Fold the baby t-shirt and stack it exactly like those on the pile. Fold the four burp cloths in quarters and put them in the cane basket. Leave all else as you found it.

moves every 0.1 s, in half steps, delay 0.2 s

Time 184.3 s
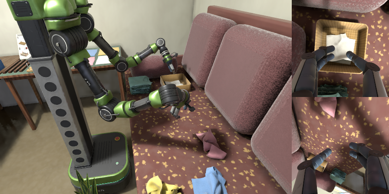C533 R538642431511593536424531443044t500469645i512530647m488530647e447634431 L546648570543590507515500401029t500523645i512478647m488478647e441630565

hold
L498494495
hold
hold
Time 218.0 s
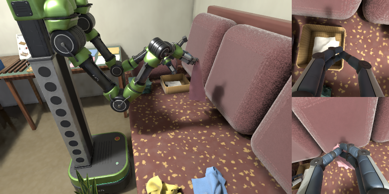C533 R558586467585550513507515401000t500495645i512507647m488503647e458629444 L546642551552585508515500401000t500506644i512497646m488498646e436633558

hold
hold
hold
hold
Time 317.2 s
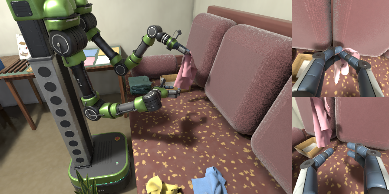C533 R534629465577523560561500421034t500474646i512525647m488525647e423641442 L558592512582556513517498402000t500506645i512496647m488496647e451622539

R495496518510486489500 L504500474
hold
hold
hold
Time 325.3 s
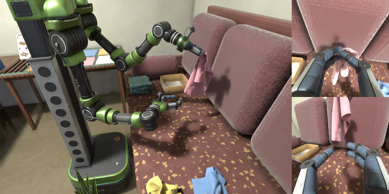C533 R534634448584504554554500416034t500474646i512525647m488525647e420641441 L566578467584553513517497401000t500506645i512496647m488496647e460603513

hold
hold
hold
hold
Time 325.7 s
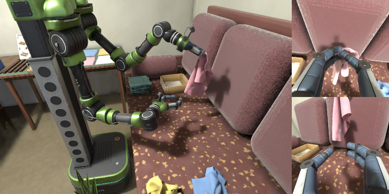C533 R534634448584504554554500416034t500474646i512525647m488525647e420641441 L566578467584553513517497401000t500506645i512496647m488496647e460603513

hold
hold
hold
hold
hold
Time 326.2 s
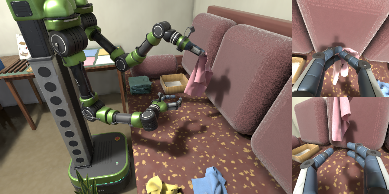C533 R534634448584504554554500416034t500474646i512525647m488525647e420641441 L566578467584553513517497401000t500506645i512496647m488496647e460603513

hold
hold
R498494501499500498500t500501500i500499500m500499500
R508468499502504495500t500503499i500498500
R517438494503510492500t500508498i500494499m500495499
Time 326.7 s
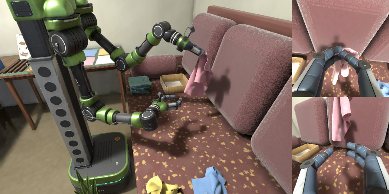C533 R534634448584504554554500416034t500474646i512525647m488525647e420641441 L566578467584553513517497401000t500506645i512496647m488496647e460603513

R527416492505514491500t500503500i500498500m500499500
R529406491506516489500t500506499i500495499m500495499
R529402491506516489500t500498501i500501501m500500501
R528402489506516489500
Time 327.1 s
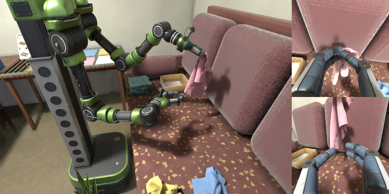C533 R538623447587499549549500413025t500480645i512521646m488522646e421641441 L566578467584553513517497401000t500506645i512496647m488496647e460603513

R528416494505514491500
R528430498503512492500i500501500
R529442502504510494500t500499500
R528446503502510495500
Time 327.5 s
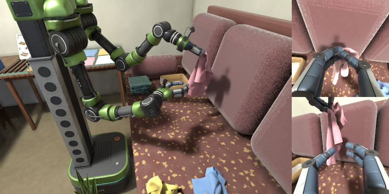C533 R543609445591493541541500409027t500478645i512522647m488522647e425641439 L566578467584553513517497401000t500506645i512496647m488496647e460603513

R528450503502508495500
R526452504502508495500
R519464503
hold
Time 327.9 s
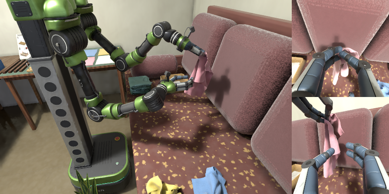C533 R548601445592490537537500407028t500477645i512522647m488522647e429640438 L566578467584553513517497401000t500506645i512496647m488496647e460603513

hold
hold
hold
R514488502498496501500
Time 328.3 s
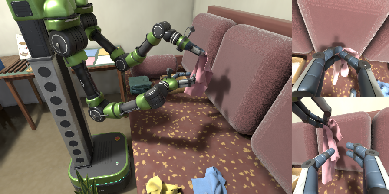C533 R550598445593489536536500407028t500477645i512522647m488522647e431639438 L566578467584553513517497401000t500506645i512496647m488496647e460603513

R530480504499490503500
R544472504497486503500
R549470506497484503500
R549468506497484503500
R547468507500484504500
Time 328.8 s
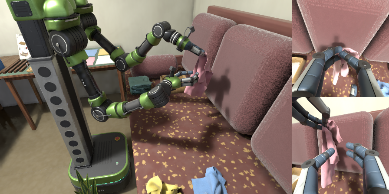C533 R555596445591491540541500409028t500477645i512522647m488522647e439637435 L566578467584553513517497401000t500506645i512496647m488496647e460603514

R543474511499488503500
R539482518
R537490523
R535494524
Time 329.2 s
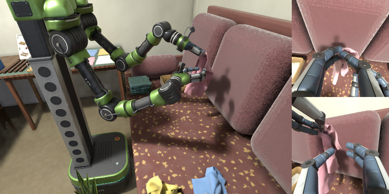C533 R563591447588493548548500412028t500477645i512522647m488522647e450632431 L566578467584553513517497401000t500506645i512496647m488496647e460603513

R534494526
R531494525
R522496519
hold
